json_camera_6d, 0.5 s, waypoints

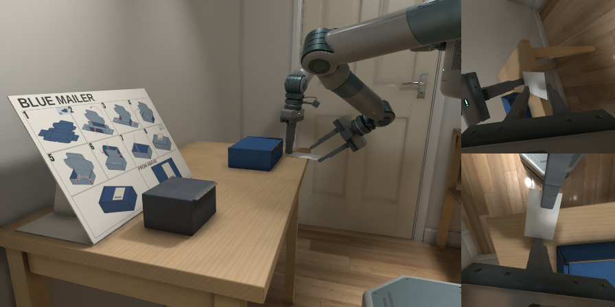R 233 -13 1242, -5 96 27, -55 20 -81, 0. L 329 -3 1175, -65 50 57, 52 84 -14, 46. Base. Camera 1055, 0 -97 -24
{"right": {"position": [0.233, -0.013, 1.242], "rotation": [0.834, 0.191, -0.518, -0.549, 0.197, -0.812], "gripper": 0.000}, "left": {"position": [0.329, -0.003, 1.175], "rotation": [0.552, -0.203, 0.809, 0.521, 0.841, -0.144], "gripper": 0.046}, "base": [0.000, 0.000, 0.000]}

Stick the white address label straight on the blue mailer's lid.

{"right": {"position": [0.232, -0.010, 1.244], "rotation": [0.834, 0.193, -0.518, -0.550, 0.197, -0.812], "gripper": 0.000}, "left": {"position": [0.325, -0.003, 1.178], "rotation": [0.555, -0.205, 0.806, 0.521, 0.842, -0.144], "gripper": 0.006}, "base": [0.000, 0.000, 0.000]}
